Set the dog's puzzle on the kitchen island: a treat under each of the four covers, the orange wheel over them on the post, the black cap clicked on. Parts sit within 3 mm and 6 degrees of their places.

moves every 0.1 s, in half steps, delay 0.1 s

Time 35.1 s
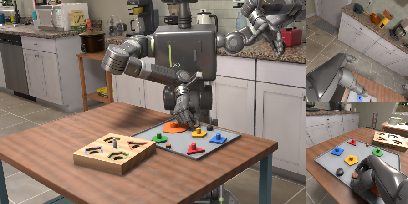C517 R533642640545585472451497413016t516525625i515569626m506543574r490540566l478539559e454575657 L599562627458553426410464525096t515512623i521394624m504394625r487393622l472396602e659536713

Rt499506500i501492500
Rt499505500i501493500
Rt499502499i500496499
Rt499506498i501493497m500500499l501500499
Rt500511497i502489496m500500497r500500497l501500497
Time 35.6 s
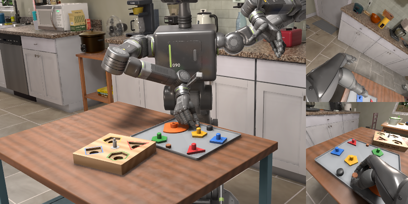C517 R533642640545585472451497413008t516529625i516561627m506543574r490540566l478539559e454575657 L599562627458553426410464525096t515512623i521394624m504394625r487393622l472396602e659536713

Rt500513496i502488496
Rm500500497r500500497
Rm500500497r500500497l501500498
Rm500500497l501501498
Rm500500497r500500497l500500498
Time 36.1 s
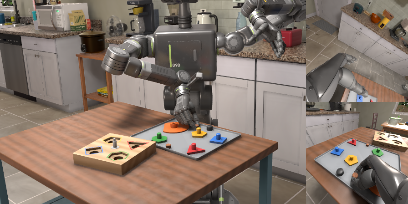C517 R533643640545585471451497413007t516530624i516559626m506544570r490540562l479540556e454575657 L599562627458553426410464525096t515512623i521394624m504394625r487393622l472396602e658536713

Rm500500497r500500497l500500498
R498490501t499509498i501491497m500500497l500500498
R498474501t499507499i501493498m500500497r500501498l500501498
R495450498t500505499i501495499
R489428494i501496499m500500501r500502500l500501501
R470418483500502500500t501505499m500500502r500501502l500500502
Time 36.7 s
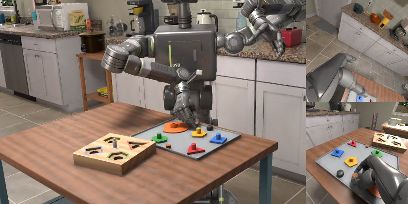C517 R533639640544585471451497413008t515529625i516560626m507544565r490540558l479541552e454572657 L599562627458553426410464525096t515512623i521394624m504394625r487393622l472396602e658536713

R448418468500506500500t501504499i500496499m500500503e441432529
R423436451500510500500m500500503r500500503l501499502
R407460439500510500500i500496499
R398484434500512500500t500503499m500500502l500499502
R395494433500512500500m500500502r500500501
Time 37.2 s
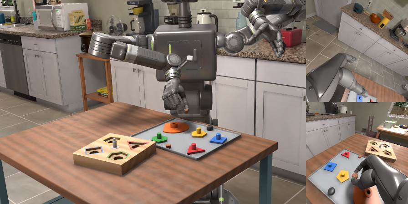C517 R520622631543585469446496416008t516529624i515561626m507544568r490541561l479540555e438559664 L599562627458553426410464525096t515512623i521394624m504394625r487393622l472396602e659536713

R397498432497512499500i500497499r500500501l500500501
R397498432497512499500
R397500432500512500500r500500501e444502547
R395498433500512500500m500500501l500500501e451494546
R395498433500510500500
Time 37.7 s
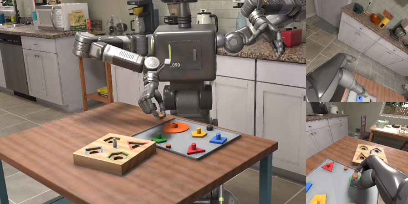C517 R495622615540585465438496421008t516529624i515561626m507544570r491541562l479540556e421560677 L599562627458553426410464525096t515512623i521394624m504394625r487393622l472396602e659536713

R395496433498510501500
R395498433500512500500
R397498432500512500500t500503500
R397498432500512500500
R397498432498512501500
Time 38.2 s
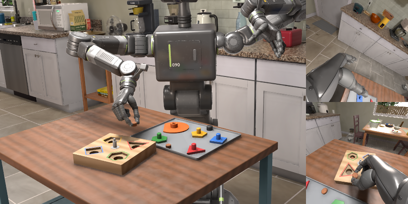C517 R470622598537585462432497427008t516529624i515561626m507544571r490541563l478540557e413560685 L599562627458553426410464525096t515512623i521394624m504394625r487393622l472396602e659536713

R398502434498512501500e497500503
R399506436498512501500
R408514441500510500500
R422524448500506500500
R443530462
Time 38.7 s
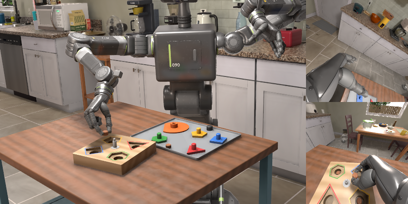C517 R446623582533585458425496434008t516529625i515561626m507544571r490541563l478540557e412562685 L599562627458553426410464525096t515512623i521394624m504394625r487393622l472396602e659536713

R463530477
R482520490
R495510498
hold
hold
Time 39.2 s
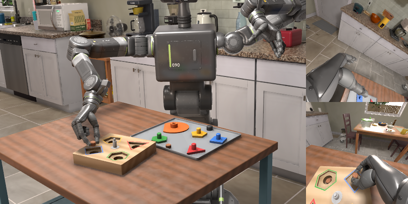C517 R437629576533585458425496434008t516529625i515561626m507544571r490541563l478540557e414565683 L599562626458553426410464525096t515512623i521394624m504394625r487393622l472396602e659536713

hold
hold
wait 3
R499508503
R499518503
R497526503
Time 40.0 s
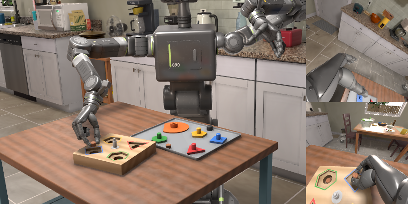C517 R437630576532585458425496434008t516529625i515561626m507544571r490541563l478540557e414566683 L599562627458553426410464525096t515512623i521394624m504394625r487393622l472396602e659536713

R499522503
R499518503
R501514502
hold
hold
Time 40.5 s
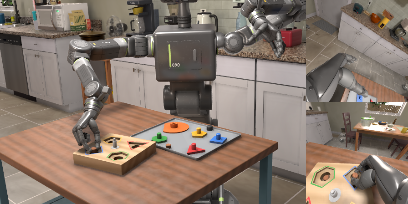C517 R437636577532585458425496434008t516529625i515561626m507544571r490541563l478540557e414569682 L599562626458553426410464525096t515512623i521394624m504394625r487393622l472396602e659536713

hold
Rt500502499i500498499
R498500501t500501500i500499500
Rt500499500i500501500
Rt500499500i500501500
Rt500498500i500502500
R501498502t500497500i499503500
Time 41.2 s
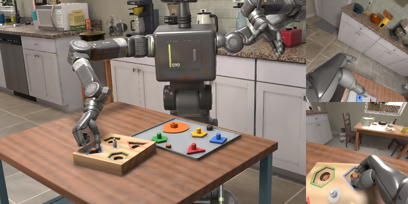C517 R437636576532585458425496435010t516527625i515562626m507544571r490541563l478540557e414569682 L599562626458553426410464525096t515512623i521394624m504394625r487393622l472396602e659536713

Rt500497500i499504500
Rt500500499i500504500m500500501r500500502l500500501
R501494502t500500499i500504500m500500502
R501482502t500498500i500505500l500500501
R503464503500502500500m499500502r500499501l501500501
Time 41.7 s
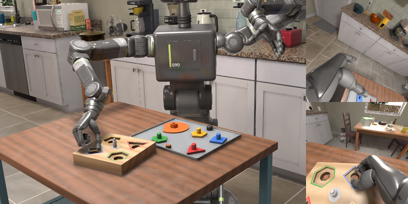C517 R437636577532585458425496434015t515526624i515567626m507544573r491541565l478540558e414569682 L599562626458553426410464525096t515512623i521394624m504394625r487393622l472396602e659536713

R514444507498506501500
R533438514497512499500r500499501e503468501
R556446521497524499500l500499501e515466489
R573462526497534499500
R581478529496538500500
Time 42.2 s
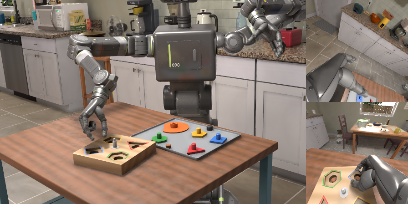C517 R444624579528584453418496443019t515523625i515570626m506544574r491540566l479539559e414563683 L599562627458553426410464525096t515512623i521394624m504394625r487393622l472396602e659536712

R584488530496538500500
R584496530496540500500
R584498530496540500500
R584500530496540500500
R583500529495538498500
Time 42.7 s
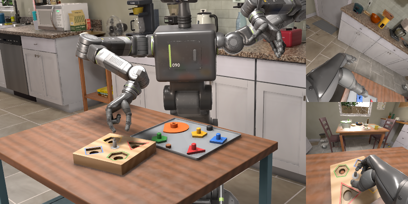C517 R464622586511582443404494473019t515523625i515570626m506544574r491540566l479539560e426561672 L599562626458553426410464525096t515512623i521394624m504394625r487393622l472396602e659536713

R583500529495538498500
R581500529496540500500
R581500529496540500500
R581500529496540500500
R581504529495538498500e606516468
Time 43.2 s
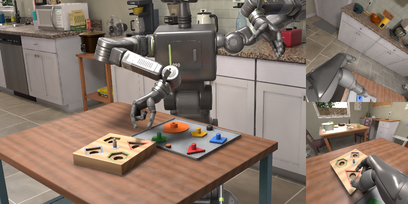C517 R483622592492579439400495506019t515523625i515570626m506544574r491540566l479539560e447565660 L599562626458553426410464525096t515512623i521394624m504394625r487393622l472396602e659536713

R580510528495538498500e608516476
R578520526496538500500e608532482
R572530524496536500500
R563540522497528499500
R549542517497518499500e571532501
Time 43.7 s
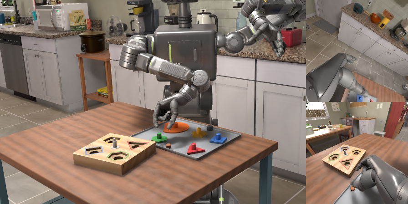C517 R501627598474577442407496536019t515523625i515570626m506544574r491540566l479539560e472571654 L599562626458553426410464525096t515512623i521394624m504394625r487393622l472396602e658536713

R530536513497510499500
R517526508
R507512506
hold
hold
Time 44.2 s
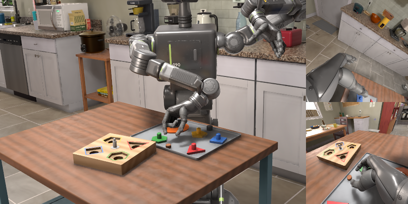C517 R508634601470576442409497542019t515523625i515570626m506544574r491540566l479539560e482577655 L599562627458553426410464525096t515512623i521394624m504394625r487393622l472396602e658536713

R496506495t500502500i500498500
R491514489502498499500e500518500
R487526482e501534502
R485530476e502542504
R486532478e504538505
R488526483e504530505
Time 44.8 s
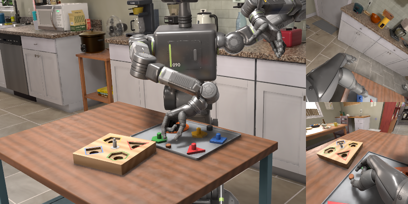C517 R506638597471577443409497541016t515525625i515568626m506544574r491540566l479539560e482582655 L599562627458553426410464525096t515512623i521394624m504394625r487393622l472396602e658536713

R493518490e503522503
R495512494e503518503
R497508497
R497502499
hold
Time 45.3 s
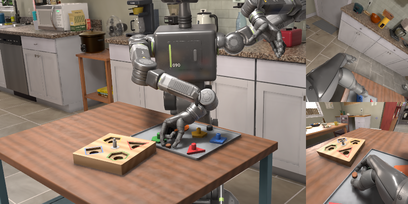C517 R504643594471577443409497541016t516525625i515568626m506544574r491540566l479539560e483588656 L599562626458553426410464525096t515512623i521394624m504394625r487393622l472396602e658536713

Rt499500500
hold
Rt499505500i500493500
hold
Rt499505500i500492500
Rt499505500i501492500
Rt499501499i501496499
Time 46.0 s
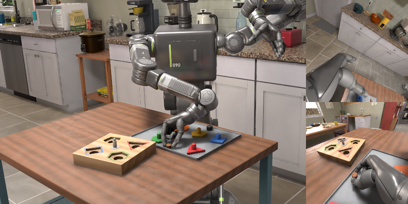C517 R504643594471577443409497541009t516529625i515562626m506544574r491540566l479539560e483588656 L599562627458553426410464525096t515512623i521394624m504394625r487393622l472396602e658536713

Rt499506498i501493497m500500499r499501499l500500499
Rt500511497i502490496m500500497r500500497l501500497
Rt500510497i501492497r500500497
Rt500511497m500500497r500500497l501501497
Rt499507498i500495498m500500497r500500497l501500497
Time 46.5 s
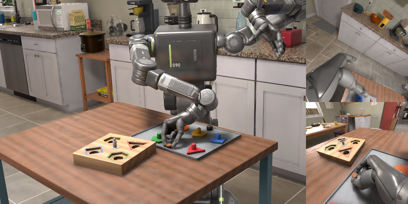C517 R504643594471577443409497541007t516529624i516559626m506544572r490540563l479539557e483588656 L599562626458553426410464525096t515512623i521394624m504394625r487393622l472396602e658536713

Rt499505499i500495499m500500497r500500497
Rm500500497r500501498l500501498
Rm500500497
R498496501t499504499
R498486501i501495498e496502502
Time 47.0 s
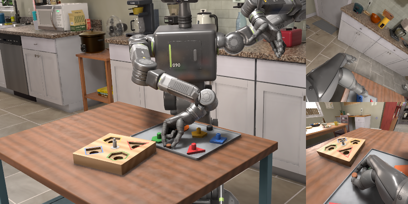C517 R504643594471577443409497541008t516529624i515560626m506544568r491541560l479540554e483588656 L599562627458553426410464525096t515512623i521394624m504394625r487393622l472396602e658536713

R496472500500498500500m500499501l500500501e489502500
R481458497500494500500e470490496
R464448494500490500500
R440448488500480500500t501504499i500497499r499500501e420450492
R419454481500472500500m500500501l500500501e401426499
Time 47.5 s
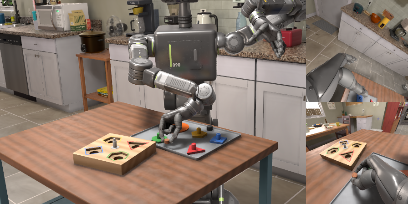C517 R502636593473577442408497538008t515529624i516560625m506544568r490541560l479540555e477586655 L599563626458553426410464525096t515512623i521394624m504394625r487393622l472396602e658536713

R403466480500466500500t501503500r500500501e390422508
R401474479500466500500i500497500m500500502r500500501e390438519
R413486482500470500500r500500501l501499501e407466522
R426492483500476500500i500498499r500500501e425480523
R451502489500486500500m500500501r500500501
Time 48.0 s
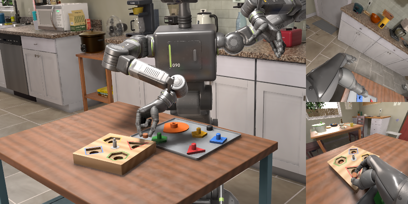C517 R481629588488577437401496514008t516529625i515561626m506543570r490541562l478540556e452571657 L599562627458553426410464525096t515512623i521394624m504394625r487393622l472396602e658536713

R466506493r500500501l500500501
R484508498t500502499
Rr500500501
hold
hold
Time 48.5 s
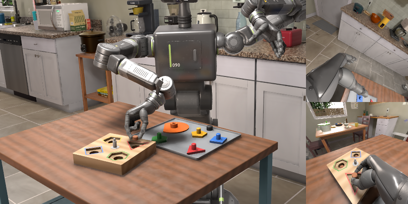C517 R474630586492577436400496508008t516529624i515561625m506544571r490541563l478540557e446571660 L599562626458553426410464525096t515512623i521394624m504394625r487393622l472396602e659536713

R498506501
R497514499
R499518498
R498516501
R498514501
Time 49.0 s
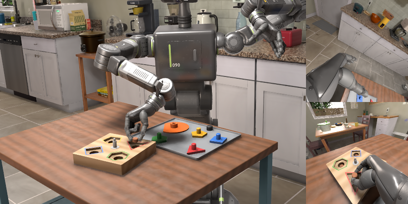C517 R474632586492577436400496508009t516528624i515561625m506544571r490540563l478540557e446572660 L599562626458553426410464525096t515512623i521394624m504394625r487393622l472396602e659536713

R496510502
R498506501
hold
hold
hold
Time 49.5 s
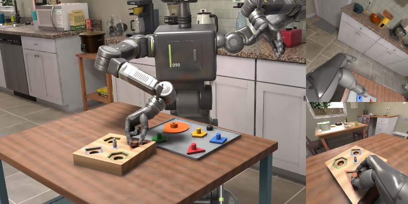C517 R474635586492577436400496508009t516528624i515561625m506544571r490540563l478540557e447573659 L599562626458553426410464525096t515512623i521394624m504394625r487393622l472396602e659536713

R499498503i500498500
Rt500501500i500499500
Rt500499500i500501500
Rt500498500
Rt500498500i500502500
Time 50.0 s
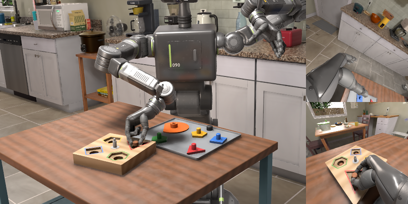C517 R474635586492577436400496508010t516528624i515561625m506544571r490540563l478540557e447573659 L599562626458553426410464525096t515512623i521394624m504394625r487393622l472396602e659536713

hold
Ri500504500m500500501
Rt500501500m500500502r500500502l500500501
Rm500500502l500500502
R496500502t499501500i499501500m500500502r500500502
